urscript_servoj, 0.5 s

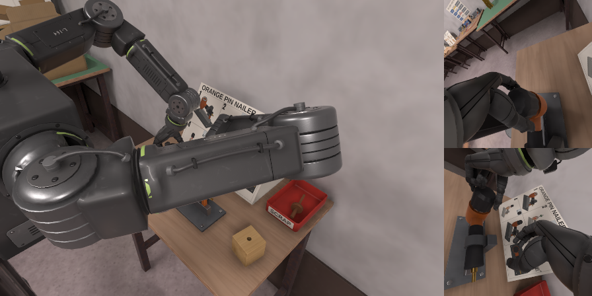R joints 97 31 -124 110 50 -30 53, 482 -29 217, 1 0 -100, 64 77 1, 31, tips 12 18 104, 20 61 105, 5 61 105, -8 34 55, -18 33 50. L joints 101 18 -131 99 104 -75 -163, 434 122 193, 12 -18 -98, 56 -80 22, 69, tips 12 2 105, 20 -80 106, 5 -80 105, -8 -34 53, -18 -34 48. Torso joints 869. Base. Camera 32 -501 795, 55 55 -63, 71 -70 1
servoj([1.6880, 0.5494, -2.1647, 1.9157, 0.8732, -0.5230, 0.9330]) # right
rq_move(158) # right
set_thumb([0.012, 0.018, 0.104]) # right
set_index([0.020, 0.061, 0.105]) # right
set_middle([0.005, 0.061, 0.105]) # right
set_ring([-0.008, 0.034, 0.055]) # right
set_little([-0.018, 0.033, 0.050]) # right
servoj([1.7553, 0.3209, -2.2778, 1.7343, 1.8158, -1.3117, -2.8527]) # left
rq_move(36) # left
set_thumb([0.012, 0.002, 0.105]) # left
set_index([0.020, -0.080, 0.106]) # left
set_middle([0.005, -0.080, 0.105]) # left
set_ring([-0.008, -0.034, 0.053]) # left
set_little([-0.018, -0.034, 0.048]) # left
set_torso([0.869])
set_base([0.000, 0.000, 0.0000])

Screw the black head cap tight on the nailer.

servoj([1.6880, 0.5493, -2.1644, 1.9164, 0.8725, -0.5239, 0.9337]) # right
rq_move(159) # right
servoj([1.7188, 0.4664, -2.2370, 1.6601, 2.1293, -1.0968, -2.0128]) # left
rq_move(34) # left
set_index([0.020, -0.081, 0.106]) # left
set_middle([0.005, -0.081, 0.105]) # left
set_ring([-0.008, -0.033, 0.055]) # left
set_little([-0.018, -0.034, 0.049]) # left
set_base([0.000, 0.000, 0.0001])
